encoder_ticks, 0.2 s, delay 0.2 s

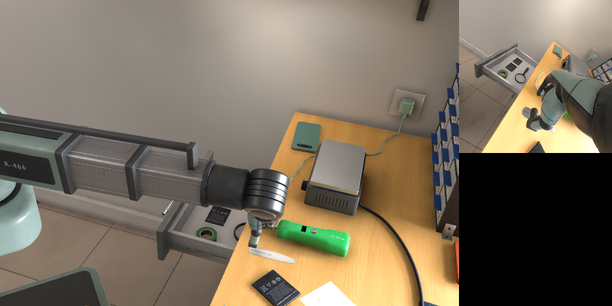R joints 43 93 109 103 35 -95 -87, 551 -320 300, -5 1 -100, 67 74 -3, 18, tips 17 24 106, 17 71 107, 6 43 75, -10 40 66. Torso joints 456. Camera 149 -921 1017, 39 72 -58, 89 -45 5
2533,3103,109,103,2452,970,1053,18,17,24,106,17,71,107,6,43,75,-10,40,66,456

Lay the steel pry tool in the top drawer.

2551,3083,122,115,2476,973,1072,18,17,24,106,17,71,107,6,43,75,-10,40,66,456
